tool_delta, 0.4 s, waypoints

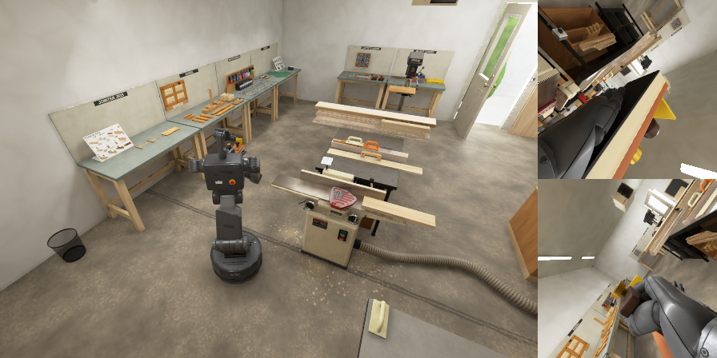R -404 1128 2061, -48 -16 86, 88 -7 48, 0, tips 16 48 116, 21 53 124, 5 35 118, -11 42 118, -28 54 109. L -328 1191 2150, 42 -88 21, -79 -47 -40, 28, tips 49 -106 74, 27 -143 97, 4 -153 102, -18 -145 98, -40 -122 85. Base. Camera 2289, -1 59 80, 100 1 0

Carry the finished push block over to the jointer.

R502499500501499500500t504529482i497472485m500500500l502498500 L499502503501500500500t499500501i500500500m500500500r500500500l500501500 B492483500
